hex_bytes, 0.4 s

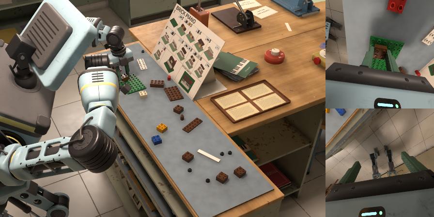R -196 922 1084, 0 100 0, 7 0 -100, 110. L -184 1150 1661, 12 99 -3, 87 -9 49, 31. Base. Camera 1993, 0 63 78, 100 0 0

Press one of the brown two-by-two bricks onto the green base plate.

8008008008008008000007E681782980D807801FEE800800800
